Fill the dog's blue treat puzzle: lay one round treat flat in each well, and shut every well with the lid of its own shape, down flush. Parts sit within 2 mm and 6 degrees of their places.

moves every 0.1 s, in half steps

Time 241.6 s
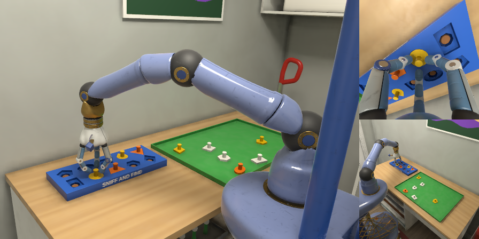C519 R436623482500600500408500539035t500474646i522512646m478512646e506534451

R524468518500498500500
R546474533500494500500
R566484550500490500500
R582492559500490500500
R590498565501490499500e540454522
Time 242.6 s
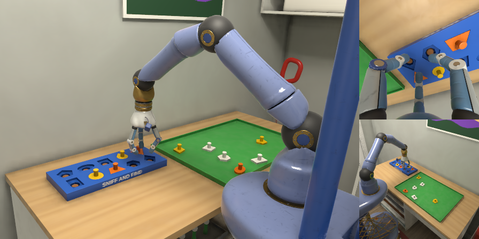C519 R475617510499600500403499522046t500469646i526515647m473515646e525513462

R593502568501488499500
R593500568500488497500
R595500569500490497500
R592502566500490500500
R593502568500488500500
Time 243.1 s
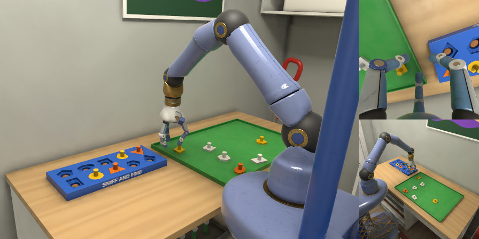C519 R500617528500600500401500512046t500469646i526515647m473515646e536509472

R593502568499488499500
R592502569500488497500
R593502568501488499500
R592504566500490500500
R583508561500490500500
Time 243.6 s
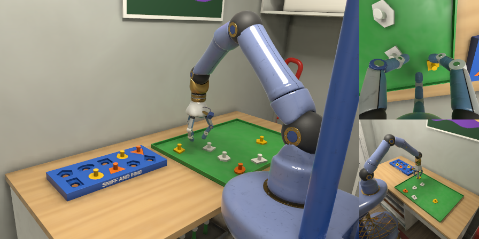C519 R524617546500600500400500501046t500469646i526515647m473515646e548510484

R572514552501490499500e525516529
R554522539501494499500e515518525
R539530526500496500500e510518524
R519528515
R506522506
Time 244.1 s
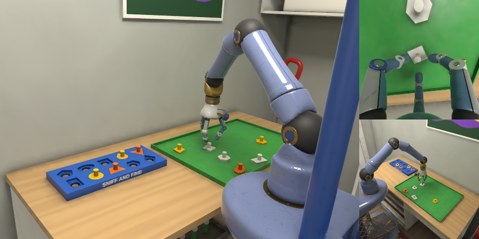C519 R537622555500600500400500495046t500469646i526515647m473515646e552514491

R499512499
hold
hold
hold
hold
R501512501t500502501i497498500m502499501
